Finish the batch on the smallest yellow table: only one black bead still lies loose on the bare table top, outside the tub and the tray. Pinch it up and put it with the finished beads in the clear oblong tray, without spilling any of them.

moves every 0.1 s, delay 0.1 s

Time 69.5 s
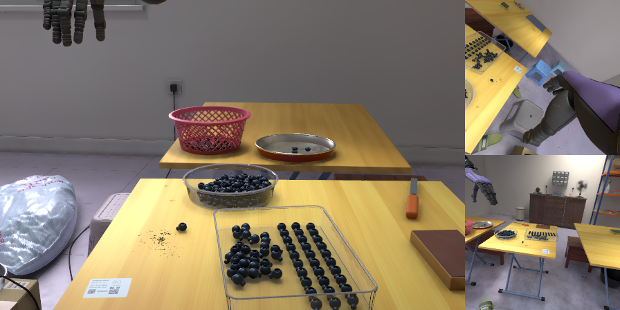C516 R440512478500600500487500401093t515490622i521603619m504605623r487605619l472601598e454488578

hold
Rm500499500
Ri498500500m500485501r500493502l500498501
Ri496500500m500461494r500464501l501481507
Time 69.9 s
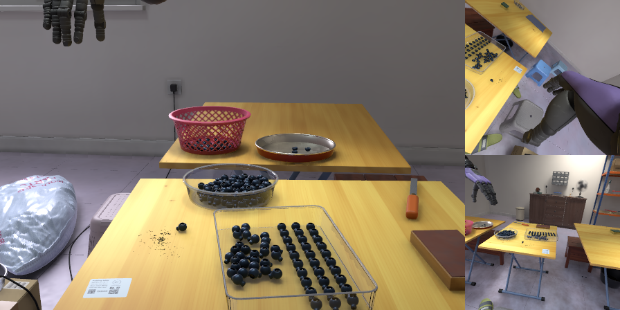C516 R440512478500600500487500401093t515490622i521603619m504604623r487605620l472601598e454488578

Ri495500500m501442477r501442485l504457503
Rm502448466r503439464l509439482
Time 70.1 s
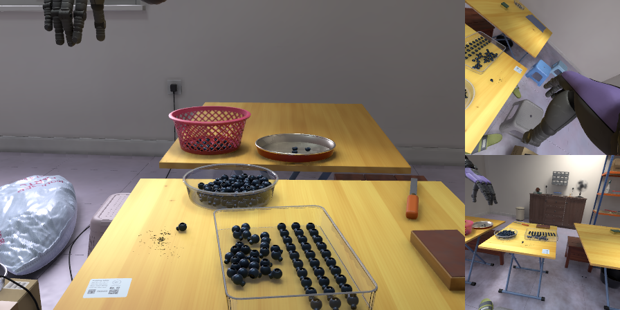C516 R440512478500600500487500401086t515490622i518603619m504578622r487584623l472591603e454488578

Rm502470470r504461461l509451468
Ri499500500m501489483r503483472l507474470
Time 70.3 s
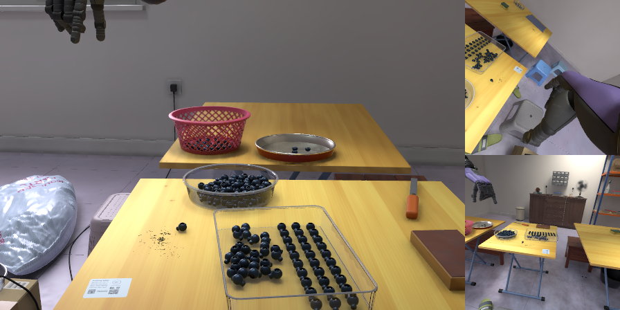C516 R440512478500600500487500401068t515490622i516603619m505542598r490541599l477548596e454488578

Rm501497493
Rt500501500i500499500r500499494
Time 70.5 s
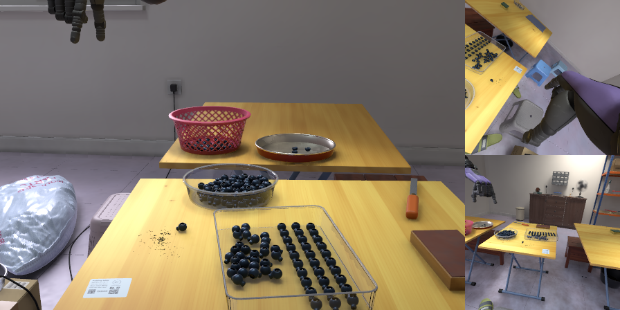C516 R440512478500600500487500401065t515490622i516603619m506537588r491532582l481533575e454488578

R504500495500501499500t500509500i499492502l501499497
R511500488499503497500t500512500i499490503r500500498
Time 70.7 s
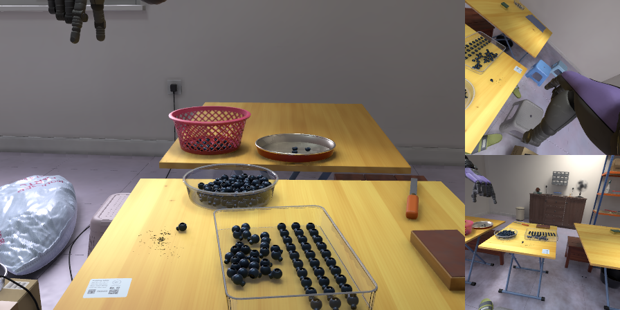C516 R440512478500600500487500401064t515491622i516602619m506536587r491532579l481533572e454488578

R519501481498506494500t500511500i500490503
R524501477498508492500t500509496i500490498
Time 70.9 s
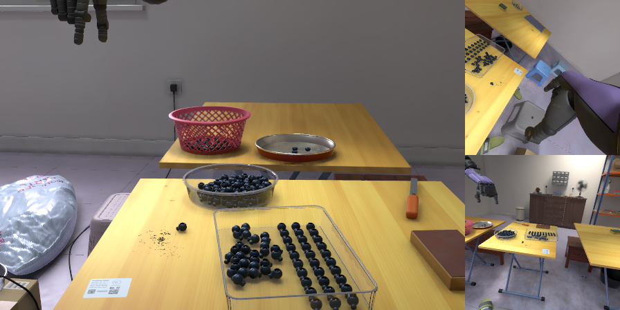C516 R443512475503600499484499401052t515499622i515595621m506536587r491532578l481532571e455488578

R527501472497509492500t500511488i501486486
R532501465496511490500t500510487i501488483
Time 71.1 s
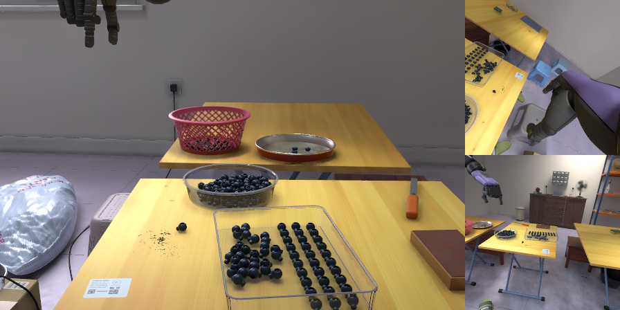C516 R448512470509600497478499403042t515505620i515589621m506536587r491532578l481532571e457488577

R536502463496512489500t501510488i501491486
R535502463496512489500t502512491i502491494
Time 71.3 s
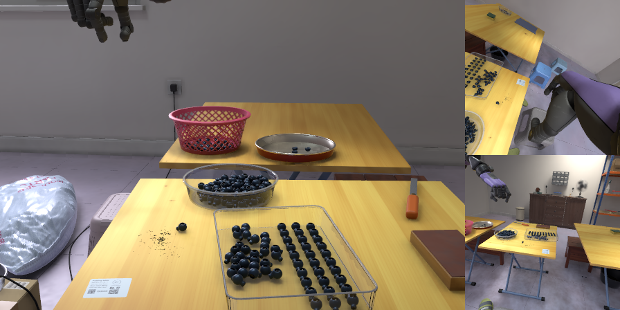C516 R455513462516598494470499405031t515512611i516579608m506536587r491532578l481532571e459487574

R532502466496510490500t500503498i500499500
R528502471497509492500t500508498i501493498m500499497r500499497l501500498
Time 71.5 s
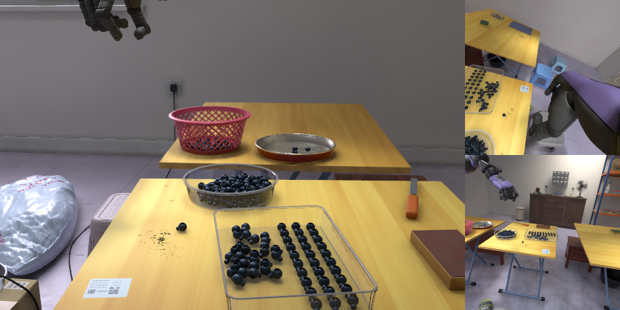C516 R463513454523597489462499407021t517520606i517575605m507536587r491532578l481532571e461486569

R521500477498507494500t500504499i500497500m499500500r500500499l501500500
R516500484498505495500t501507498i501493498m500499499r500499498l501500499
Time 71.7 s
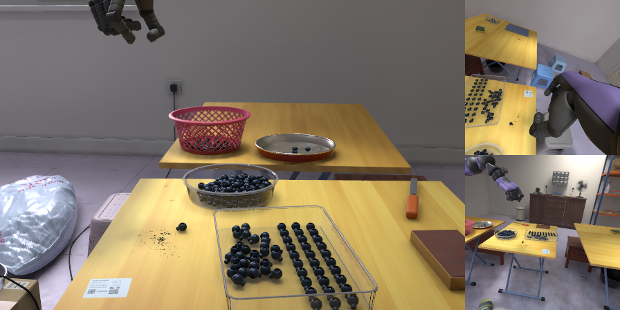C516 R468513448528595486457500410018t516521606i517573605m507536585r491531577l482532570e462484564

R509501491499503497500t500499499i500499501m500501502r500500501l500500501
R504501497499502499500t500501499i500497499m500500501
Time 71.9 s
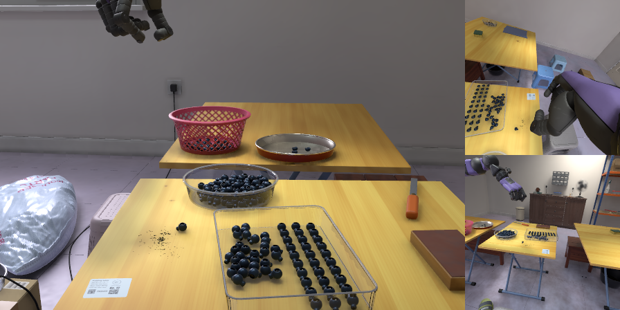C516 R471513445531594484454500411013t517525604i517570605m506536585r491531577l482532570e464483561

Rt500499500i499502501m500501501
R500500501
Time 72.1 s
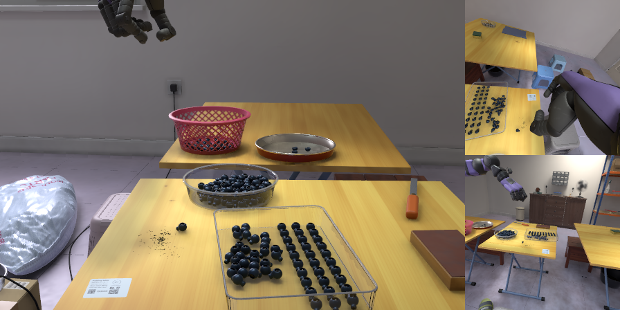C516 R472513444531594483453500412014t517524604i517570605m506536586r491531578l481532570e464483560

Ri500502501
R500501499
R500504500e499504500
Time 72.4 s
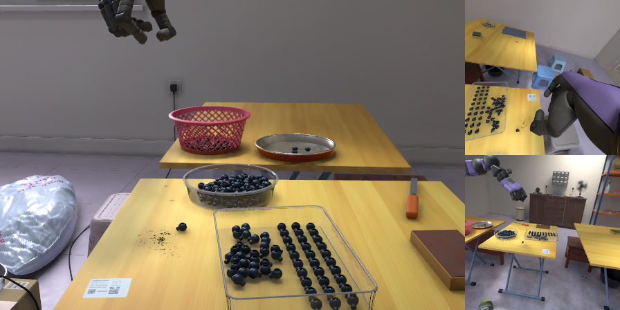C516 R472513445531594483453500412015t517524604i517571605m506536587r491531578l481532570e464483561

R500509500e499510500
R500515501e500516500
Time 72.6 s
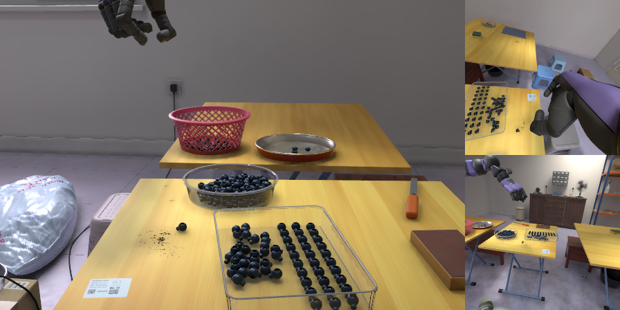C516 R472514444531594483453500412015t517524604i517572606m506537587r491531578l481532570e464483561

R500520500e500520500
R500524500e499522500
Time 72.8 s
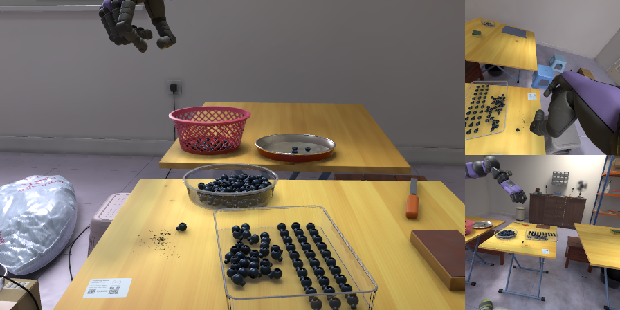C516 R472517445531594483453500412015t517524604i517572606m506537587r491531578l481532570e464487561

R500528500e499523501
R500526500e499522501
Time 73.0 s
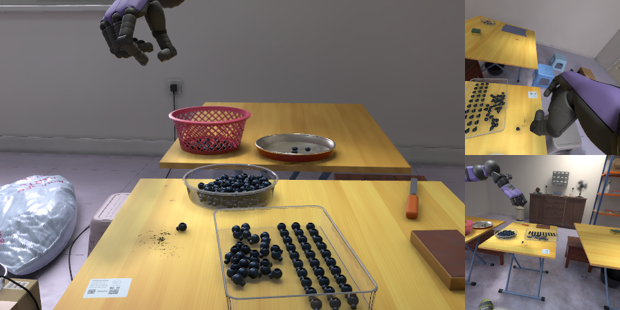C516 R472522445531594483453500412015t517524604i517572606m506537587r491531578l481532570e464491561

R500522500e499521500
R500520500e500521500
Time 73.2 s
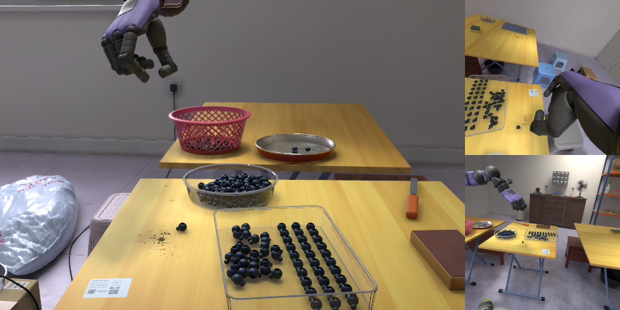C516 R472528445531594484453500412015t517524604i517572606m506537587r491531578l481532570e464496561

R500521500e500521500
R500521500e500521500
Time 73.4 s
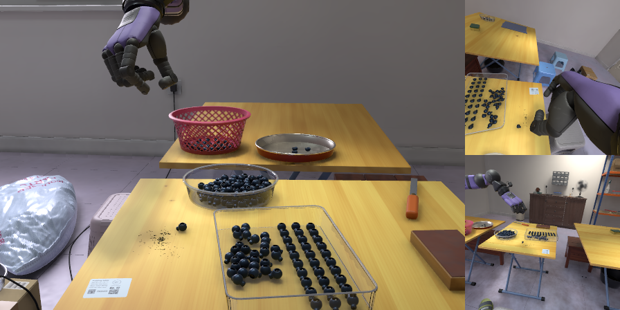C516 R472532445531594483453500412015t517524604i517572606m506537587r491531578l481532570e464500561

R500519500e500521499
R500520500e500522500
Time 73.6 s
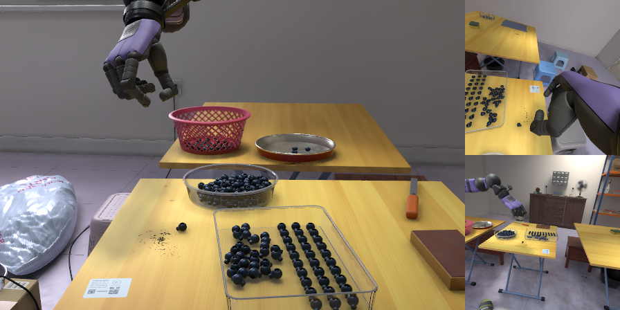C516 R472537445531594483453500412015t517524604i517572606m506537587r491531578l481532570e464505561

R500522500e499522500
R500522500e499522500
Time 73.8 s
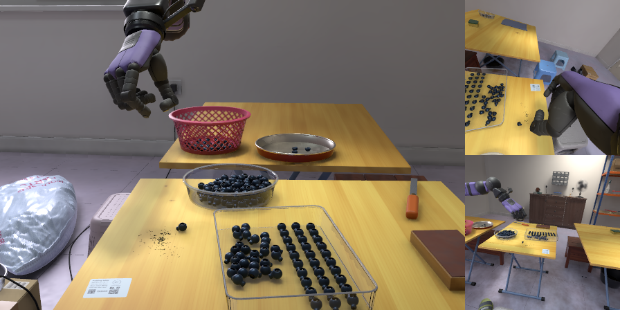C516 R472541445531594483453500412015t517524604i517572606m506537587r491531578l481532570e464509561

R500521500e500522500
R500521500e500522500
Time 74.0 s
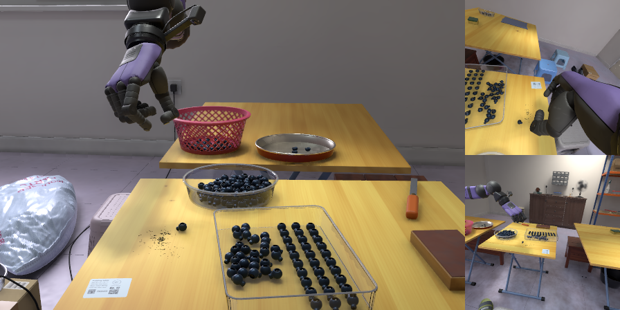C516 R472545445531594483453500412015t517524604i517572606m506537587r491531578l481532570e464514561

R500522500e500522500
R500523500e499522500
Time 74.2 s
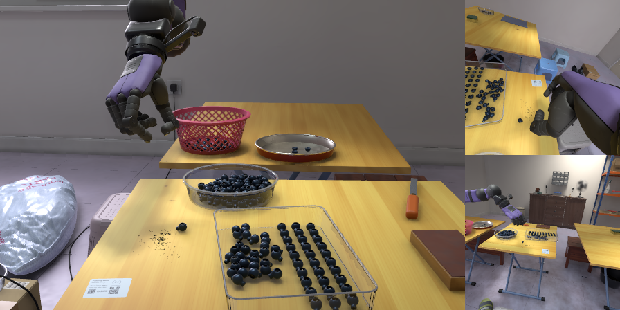C516 R472550445531594483453500412015t517524604i517572606m506537587r491531578l481532570e464518561

R500523500e499522500
R500522500e500522500
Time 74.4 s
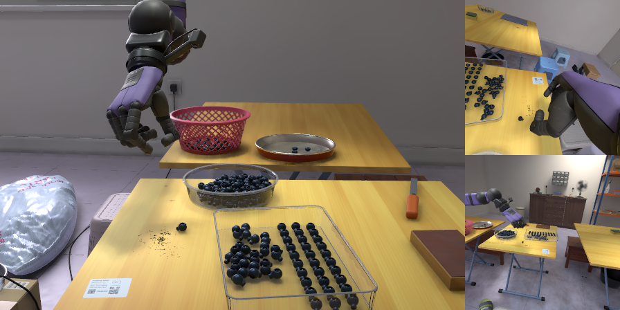C516 R472554445531594483453500412015t517524604i517572606m506537587r491531578l481532570e464523561

R500522500e500522500
R500521500e500522500
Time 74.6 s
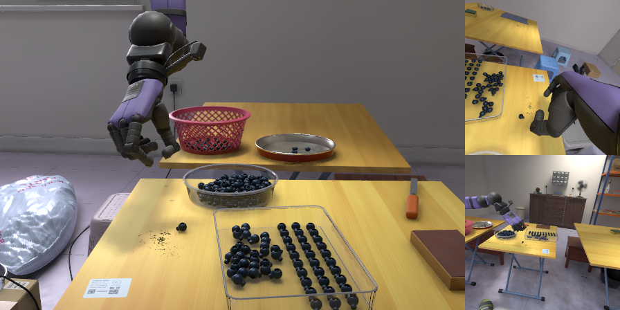C516 R472559445531594483453500412015t517524604i517572606m506537587r491531578l481532570e464527561

R500519500e500521499
R500515500e500521499
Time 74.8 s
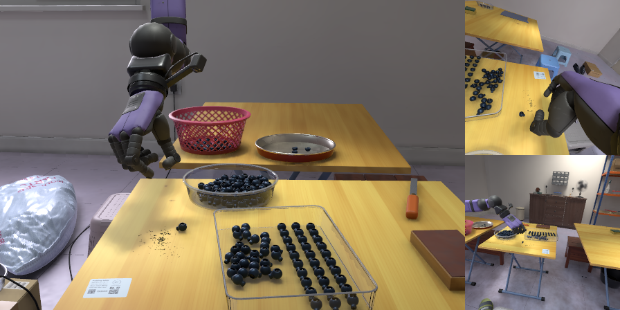C516 R472564445531594483453500412015t517524604i517572606m506537587r491531578l481532570e464532561

R500510500e500516499
R500505500
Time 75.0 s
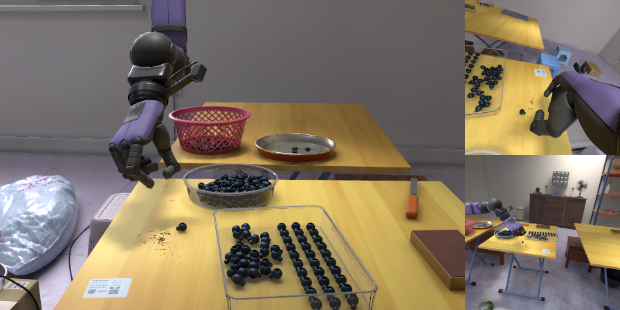C516 R472567445531594483453500412015t517524604i517572606m506537587r491531578l481532570e464536561

hold
hold
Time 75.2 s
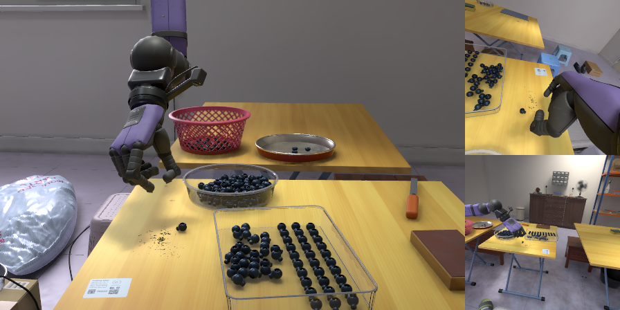C516 R472568445531594483453500412015t517524604i517572606m506537587r491531578l481532570e464538561

hold
R507506498
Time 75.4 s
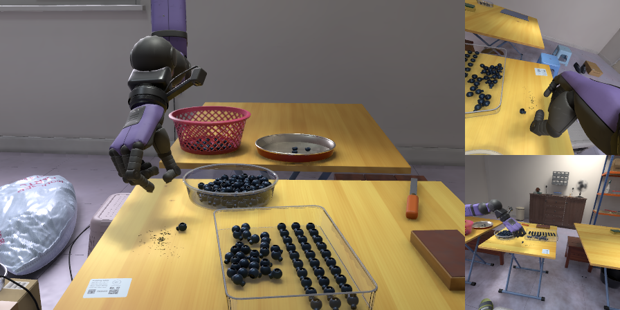C516 R472568445531594483453500412015t517524604i517572606m506537587r491531578l481532570e464538561

R514511495
R518517493
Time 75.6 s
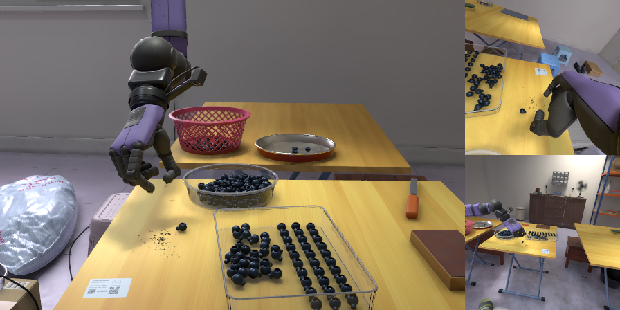C516 R473569444531594483453500412015t517524604i517572606m506537587r491531578l481532570e465538560

R517521493
R512525495
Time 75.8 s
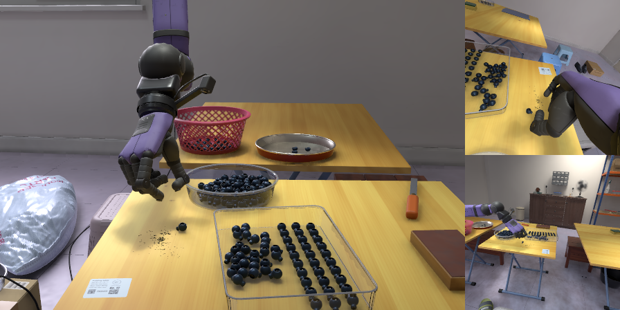C516 R477572443531594484453500412015t517524604i517572606m506537587r491531578l481532570e466538559

R508526497
R504524499
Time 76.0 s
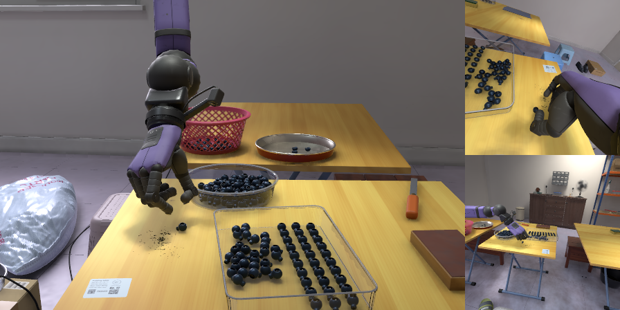C516 R479577442531594484453500412015t517524604i517572606m506537587r491531578l481532570e467537558

R502519499
R500513500
